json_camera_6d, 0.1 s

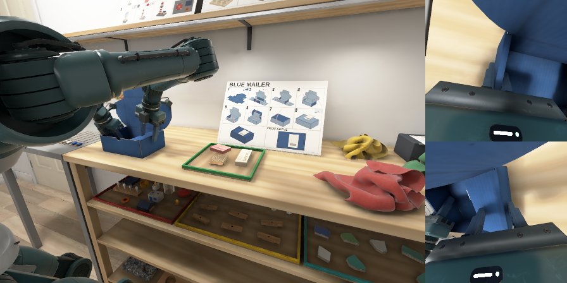R -263 -24 834, -23 83 51, 87 41 -27, 50. L -429 -6 949, 22 68 70, 91 12 -40, 9. Base. Camera 321, -3 -94 -34
{"right": {"position": [-0.263, -0.024, 0.834], "rotation": [0.428, -0.381, 0.820, 0.873, 0.408, -0.266], "gripper": 0.050}, "left": {"position": [-0.429, -0.006, 0.949], "rotation": [0.353, -0.726, 0.590, 0.910, 0.121, -0.397], "gripper": 0.009}, "base": [0.000, 0.000, 0.000]}

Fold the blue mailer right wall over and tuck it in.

{"right": {"position": [-0.259, -0.008, 0.847], "rotation": [0.416, -0.520, 0.746, 0.909, 0.219, -0.355], "gripper": 0.045}, "left": {"position": [-0.429, -0.004, 0.950], "rotation": [0.350, -0.735, 0.581, 0.910, 0.120, -0.397], "gripper": 0.000}, "base": [0.000, 0.000, 0.000]}
